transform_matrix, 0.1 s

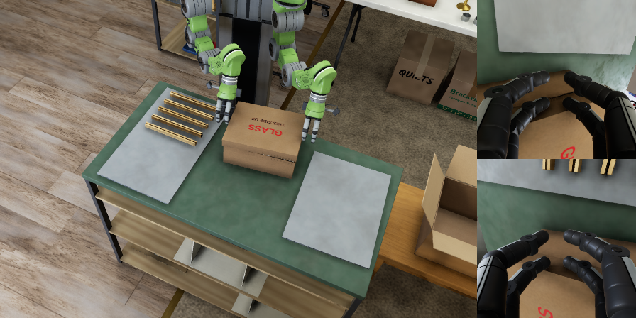R 521 43 130, 46 0 -89, -89 6 -46, 16, tips 19 -16 146, 18 16 146, -18 16 146, -18 -16 146. L 539 384 143, 46 0 -89, 89 -7 46, 16, tips 18 16 147, 18 -16 147, -18 -16 147, -18 16 147. Base. Camera 1719 337 1482, -60 -11 -79, -23 97 3
right matrix: -0.057 -0.888 0.457 0.521 -0.998 0.064 -0.001 0.043 -0.029 -0.456 -0.889 0.130; gripper: 0.016; thumb: 0.019 -0.016 0.146; index: 0.018 0.016 0.146; middle: -0.018 0.016 0.146; ring: -0.018 -0.016 0.146
left matrix: 0.065 0.887 0.456 0.539 0.997 -0.073 -0.001 0.384 0.032 0.455 -0.890 0.143; gripper: 0.016; thumb: 0.018 0.016 0.147; index: 0.018 -0.016 0.147; middle: -0.018 -0.016 0.147; ring: -0.018 0.016 0.147
base: 0.000 0.000 0.000

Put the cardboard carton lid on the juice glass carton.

right matrix: -0.066 -0.889 0.453 0.523 -0.997 0.073 -0.001 0.048 -0.032 -0.452 -0.891 0.129; gripper: 0.017; middle: -0.018 0.015 0.146
left matrix: 0.063 0.886 0.459 0.542 0.998 -0.069 -0.003 0.384 0.029 0.458 -0.889 0.140
